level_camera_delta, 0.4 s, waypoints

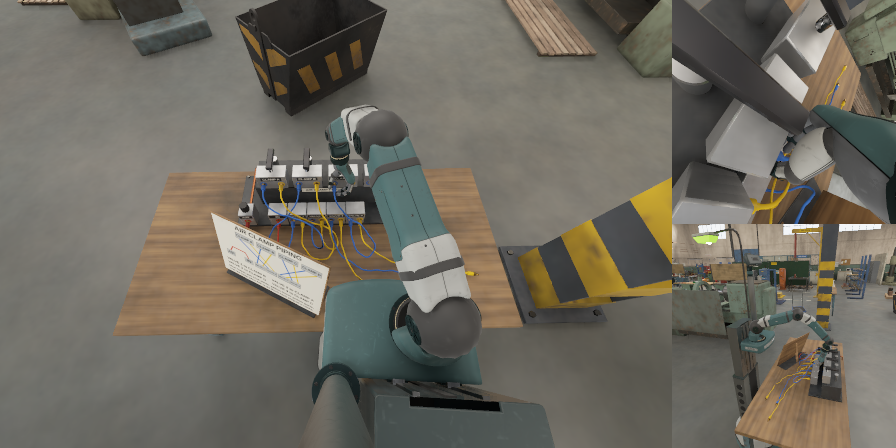R -3 811 567, -51 85 -15, 83 45 -32, 25, tips 15 27 124, 21 67 125, 4 67 125. Base. Head 3 63. Camera 1811, 0 89 45, 100 0 0

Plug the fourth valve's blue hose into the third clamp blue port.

R500499502518493508500t499500500i500500500m500500500 B500500500
